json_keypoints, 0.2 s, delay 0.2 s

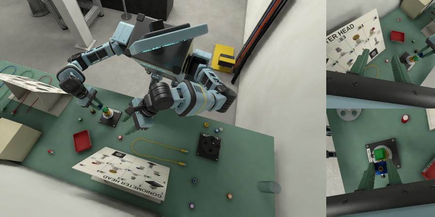R 506 -205 155, -4 42 -91, 99 12 1, 25. L 605 88 405, 49 -50 -71, -71 -70 -1, 48. Base. Camera 737 287 986, -41 -15 -90, -40 92 3
{"right": {"points": [511.0, -256.0, 264.0, 483.1, -207.9, 155.3, 528.0, -202.7, 155.5]}, "left": {"points": [546.1, 148.1, 489.9, 581.0, 64.2, 404.3, 629.9, 112.1, 404.7]}, "base": [0.0, 0.0, 0.000]}

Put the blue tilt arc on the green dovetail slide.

{"right": {"points": [511.6, -252.3, 256.2, 489.7, -203.5, 147.5, 522.8, -199.6, 147.7]}, "base": [0.0, 0.1, 0.000]}
